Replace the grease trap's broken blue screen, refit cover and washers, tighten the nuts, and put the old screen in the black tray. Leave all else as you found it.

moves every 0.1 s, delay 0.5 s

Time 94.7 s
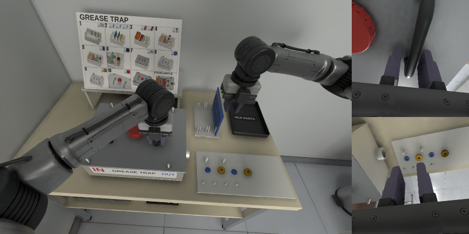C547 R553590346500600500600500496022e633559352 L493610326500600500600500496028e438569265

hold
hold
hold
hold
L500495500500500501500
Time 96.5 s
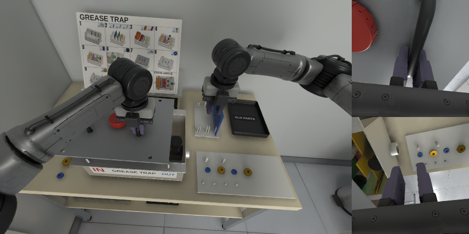C547 R535592343500600500600500496022e617561355 L476597326500600500600500495012e432561260

R440506490 L443498501e494495490
R441506490 L444497502e496495492
R447510492 L445497502e498495497
R457515494 L448498502e499493500
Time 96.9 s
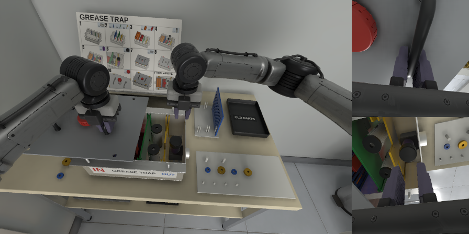C547 R509594339500600500600500496022e591561353 L452597327500600500600500495012e426559251

R476519496 L460499502
R492518499 L474498502
R500511502 L488498502
hold
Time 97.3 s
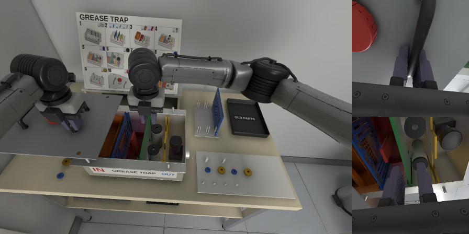C547 R483597335500600500600500496022e566561345 L428597328500600500600500495012e424557247

hold
hold
L500498501501500502500
hold
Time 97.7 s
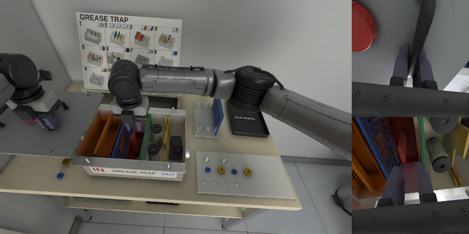C547 R474604334500600500600500496022e556563338 L413597328500600500600500496012e424556248

R495502500
R487505500
R478509500
R471513501
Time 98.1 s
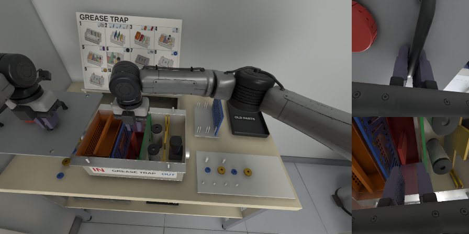C547 R474604334500600500600500496022e556564338 L413597329499600500600501496012e424556248

R471516500
R477517500 L499498500501500502500
R485517501 L499498500
R493516501
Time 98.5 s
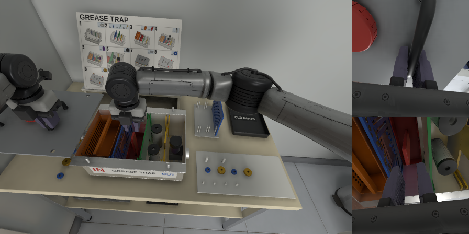C547 R471606334500600500600500496022e554564337 L413597329499600500600501496012e424556248

R498512501e497503496
Re500498500
hold
L499498501
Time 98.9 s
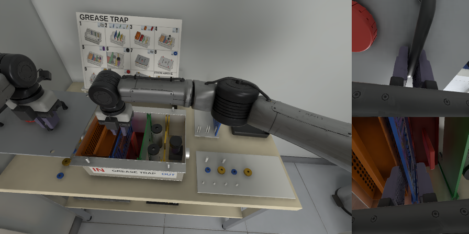C547 R460613335500600500600500496022e542565327 L413597329498600500600502496012e424556248

hold
R499500500500500500478
hold
hold
